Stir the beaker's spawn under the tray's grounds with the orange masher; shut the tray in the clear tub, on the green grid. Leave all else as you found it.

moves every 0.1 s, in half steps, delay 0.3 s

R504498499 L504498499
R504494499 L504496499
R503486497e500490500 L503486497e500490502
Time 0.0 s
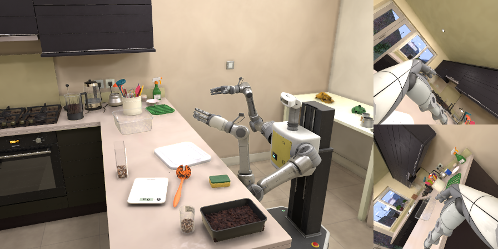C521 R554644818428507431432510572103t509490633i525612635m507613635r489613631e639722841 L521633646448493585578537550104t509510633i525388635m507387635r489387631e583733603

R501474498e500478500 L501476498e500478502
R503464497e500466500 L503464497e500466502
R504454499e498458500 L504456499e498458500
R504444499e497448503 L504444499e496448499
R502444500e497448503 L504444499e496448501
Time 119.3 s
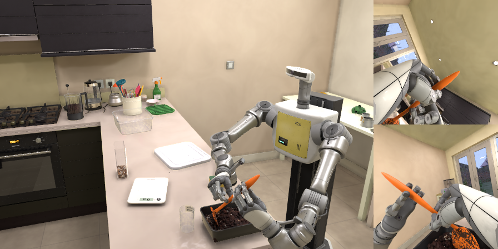C521 R535668486528550418427455448000t518540622i519562624m507549568r489546560e542669628 L548650483472456586574547548006t517460633i526437634m506437635r489437631e631696524

R455492502e507486488 L458490504t494467484
R462500523 L465498527t494468484i499522490
R484504535 L488504538t494468484
R511506538 L515508539t494468484
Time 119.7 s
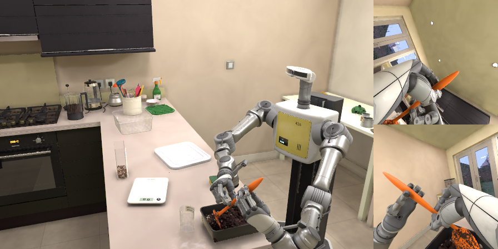C521 R535667480528550418428455448000t518540622i519562624m507549568r489546560e547666622 L548649476473456585573548548006t517459632i523437634m506437635r489438631e629685518

R538502532 L543502533t494468484i497520491
R556496520 L560494521t494467484
R562490508 L562486508t494468484e538542503
R548484501 L548482501t494468484
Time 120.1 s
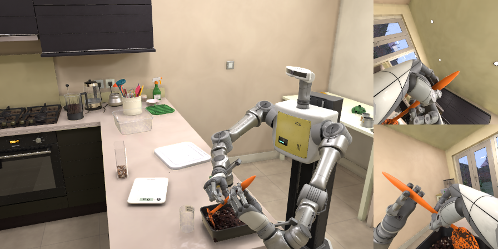C521 R531668485528550418428455448000t518540622i519562624m507549568r489546560e543668626 L544650481472456586574548548006t517459632i525437634m506438635r489438631e627689521

R526472498e502480489 L526472498t494468484
R503456495e498460490 L503456495t494468484
R481452490e502456483 L481450488t494468484
R458464479e514460472 L460464477t494468484r501506498
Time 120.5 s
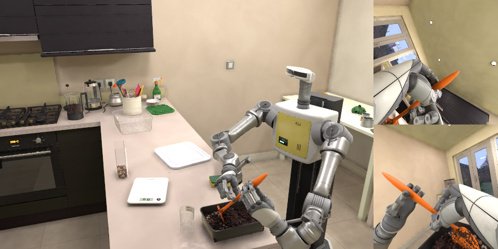C521 R542667487528550418428454448000t518540622i519562624m507549568r489546560e542669628 L555649483472456586573548548006t517459632i523437634m506437635r489438631e635700524

R446488470e528474463 L448488469t494468484
R446508470e535488459 L446510470t494468484
R459526481 L459526481t494468484
R480536494 L482536494t494468484e485400471
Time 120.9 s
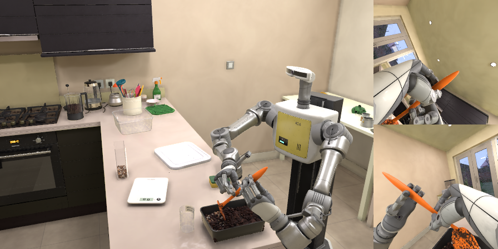C521 R539659484528550418428455448000t518540622i519562624m507549568r489546560e542661625 L552641480473456586573548548006t517459632i523437634m506438635r489438631e632693521

R501534506 L505534505500498498500t494468484e490470494
R524522513 L525518519t494468484e500564525
R535506518 L539504528498500499500t494467484
R540502521 L544502531t494467484
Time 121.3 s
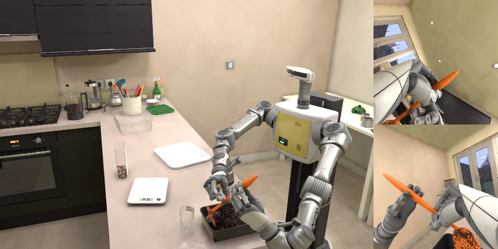C521 R530664478528550418428455448000t518540622i519562624m507549568r489546560e548662620 L543646474472456585573548549006t517459632i523437634m506437635r489438631e626672514

R545494526 L548496528t494467484
R551492531 L551490533t494467484
R535472527 L537472528t494467484
R510454514 L510452516t494467484
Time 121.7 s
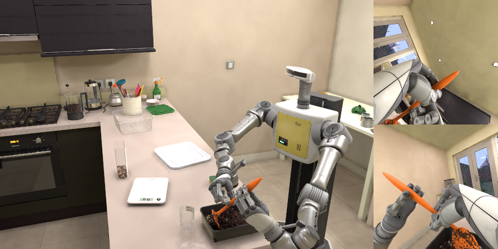C521 R536667481528550418428455448000t518540622i519562624m507549568r489546560e547667623 L549649477472457586573548548006t517459633i523437634m506438635r490438631e628688521

R493456506 L495456505t494467484
Rt502512496i503486492 L495478503t494467484r499506497
R499494502 Lt494467484
L503496503t494467484
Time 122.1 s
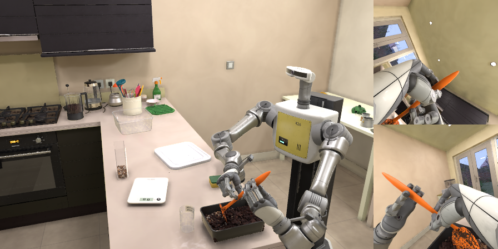C521 R542662485528550418428454448000t518540622i519562624m507549568r489546560e543667626 L555644481472457586573548548006t517459633i523437634m506438635r490438631e630698525

Lt494467484
Lt494467484
Lt493467484r500505498
Lt493467484
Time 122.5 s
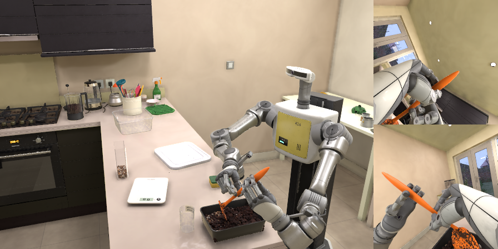C521 R542660485528550418428455448000t518540622i519562624m507549568r489546560e542664626 L555642481472456586573548548006t517459633i523437634m506438635r489438631e630696525

Lt493467484
Lt493467484
Lt493467484
Lt493467484
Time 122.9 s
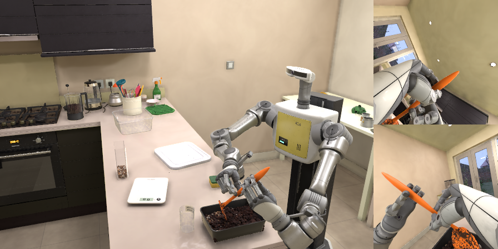C521 R542660485528550418428455448000t518540622i520562624m507549568r489546560e542664626 L555642481472456586573548548006t517459633i523437634m506438635r488438631e630696525

Lt493467484
Lt493467484
Lt493467484
R509494510e498496500 L511494510t493467484
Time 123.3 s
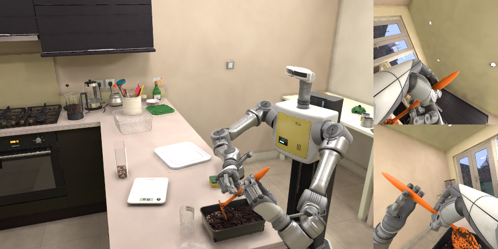C521 R542660485528550418428455448000t518540622i520562624m507549568r489546560e542664626 L555642481472456586573548548006t517459633i523437634m506438635r488438631e630696525

R535484527e487496515 L535484527t493467484
R557482542e482502521 L559480542t493467484
R564496544e487514522 L564496544t493467484
R549518534 L551518533t493467484
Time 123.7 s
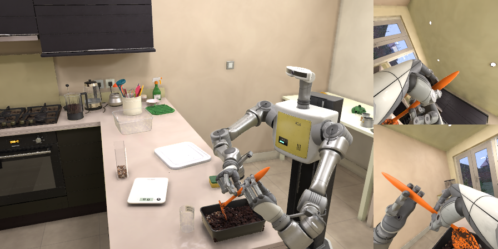C521 R542660485528550418427455448000t518540622i520562624m507549568r489546560e542664626 L555642482472456586573548548006t517459633i523437634m506438635r488438631e630697525

R523540517 L522540515t493467484
R490544502 L490544500t493467484
R446528488 L446528488t493467484
R413506481e503488493 L416504483t493467484
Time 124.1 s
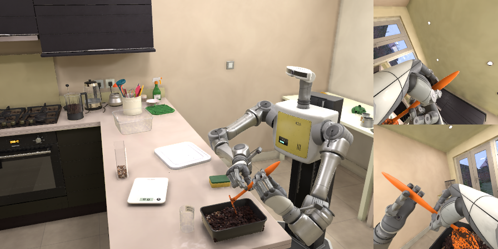C521 R553659492527550418427454449000t518540622i520562624m507549568r489546560e539666631 L566641489472457585573548549006t517459633i523437634m506438635r488437631e636709531

R405488479e502470483 L405486481t493467484
R426476483e504464481 L428476482t493467484
R481458490e502462483 L483458488t493467484
R538452497 L540452495t493467484m500509496
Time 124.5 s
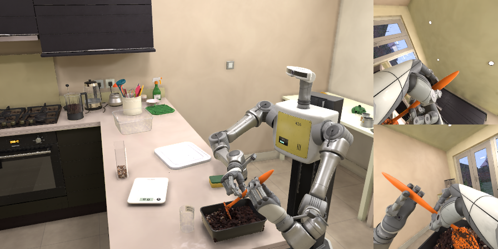C521 R545666490528550418428455448000t518540622i520562624m507549568r489546560e540669631 L558647487473456585573548548006t517459633i523437634m506438635r488437631e632704530

R585468503 L586466500t493467483m500509495
R595498502 L595498502t493467483
R566534501e523542486 L566532501t493467484
R518548498e519540493 L520546499t493467484
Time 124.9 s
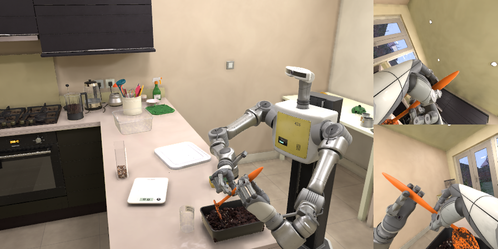C521 R539660487528550418428455448000t518540622i520562624m507549568r489546560e540662629 L552641483473456586574548548006t517459633i523437634m506438635r488437631e628696526

R466534494e513520493 L468534493t493467484
R431508487e508494490 L433508487t493467484
R419490486e507478484 L421490486t493467484
R430484490e507478484 L431486487t493467484
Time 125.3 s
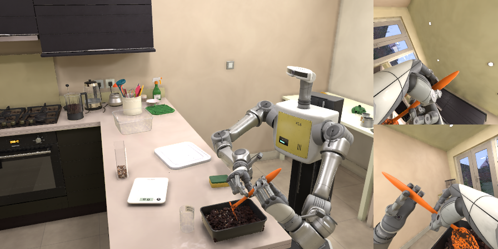C521 R552664486527550418427455448000t518540622i520562624m507549568r489546560e543668627 L565646483472456585573547549006t517459632i523437634m506437634r488437631e635705528

R458486496e507486488 L462486495t493467484
Re506496492 L488492501t493467484
Lt493467484
Lt493467483
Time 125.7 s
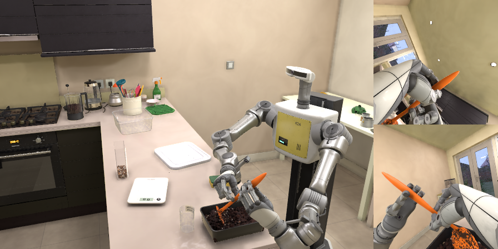C521 R538664483528550418428455448000t518540622i520562624m507549568r489546560e544665625 L551646479473456586574548548006t517459632i523437634m506437634r488438631e628692523

Lt493467483
Lt493467484
Lt493467484
Lt493467483
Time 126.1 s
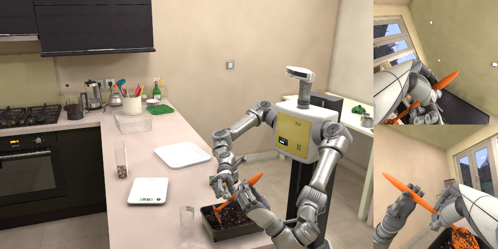C521 R536664483528550418428455448000t518540622i520562624m507549568r489546560e544664624 L549646479473456586573548548006t517459632i523437634m506437634r488438631e627690522

Lt493467483
Lt493467483
Lt493467483
Lt493467484
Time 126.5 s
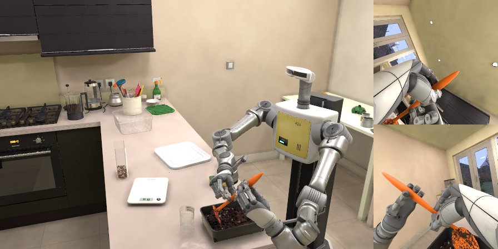C521 R536664483528550418428455448000t518540622i520562624m507549568r489546560e544664625 L549646479472456586573548548006t517459632i523437634m506437634r488437631e627690522

Lt493467484
Lt493467483
Lt493467483
Lt493467483
